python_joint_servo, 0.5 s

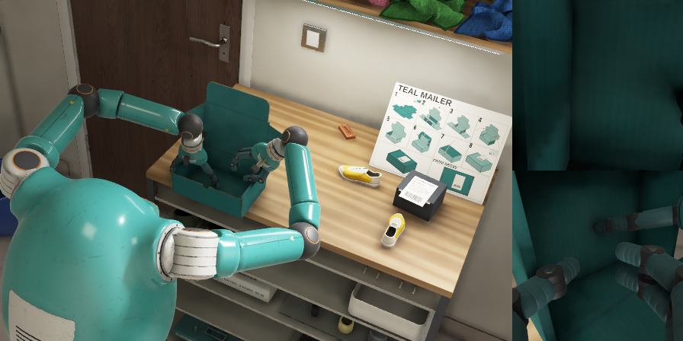R joints 64 42 -27 83 92 -88 -49, 536 -96 983, -1 64 -76, -1 76 64, 29, tips 0 -24 145, 12 23 147, -12 22 147. L joints 97 39 -84 90 -102 78 -15, 530 62 902, 23 7 -97, 2 -100 -7, 126, tips 0 76 145, 12 -74 147, -12 -75 146. Torso joints 472. Base. Camera -824 -768 2261, 70 32 -64, 46 -89 6
right.servo_j([1.124, 0.735, -0.471, 1.442, 1.611, -1.536, -0.859])
right.gripper.move(0.029)
right.move_thumb(0.000, -0.024, 0.145)
right.move_index(0.012, 0.023, 0.147)
right.move_middle(-0.012, 0.022, 0.147)
left.servo_j([1.691, 0.672, -1.473, 1.567, -1.785, 1.367, -0.269])
left.gripper.move(0.126)
left.move_thumb(0.000, 0.076, 0.145)
left.move_index(0.012, -0.074, 0.147)
left.move_middle(-0.012, -0.075, 0.146)
torso.move(0.472)
base.move(0.000, 0.000, 0.000)

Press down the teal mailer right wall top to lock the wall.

right.servo_j([1.114, 0.730, -0.474, 1.434, 1.602, -1.526, -0.874])
right.gripper.move(0.030)
right.move_thumb(0.000, -0.025, 0.146)
right.move_index(0.012, 0.022, 0.146)
right.move_middle(-0.012, 0.023, 0.146)
left.servo_j([1.696, 0.642, -1.496, 1.541, -1.793, 1.391, -0.266])
left.gripper.move(0.118)
left.move_thumb(0.000, 0.068, 0.148)
left.move_index(0.012, -0.075, 0.147)
left.move_middle(-0.012, -0.074, 0.147)
torso.move(0.470)
